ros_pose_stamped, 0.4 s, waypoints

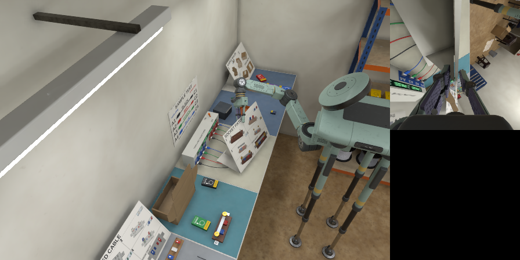R 666 -12 255, -28 64 -71, -85 19 50, 21. Base. Camera 287 1304 1517, 35 -62 -70, -90 -42 -8
pose: {position: {x: 0.6664, y: -0.0120, z: 0.2549}, orientation: {x: -0.517, y: 0.768, z: 0.372, w: 0.070}}
gripper: {position: 0.0209}
base: {forward: 0.0000, left: 0.0000, turn_left: 0.000}

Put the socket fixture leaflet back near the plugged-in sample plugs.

pose: {position: {x: 0.6666, y: -0.0125, z: 0.2557}, orientation: {x: -0.520, y: 0.767, z: 0.371, w: 0.069}}
gripper: {position: 0.0495}
base: {forward: 0.0000, left: 0.0001, turn_left: 0.000}
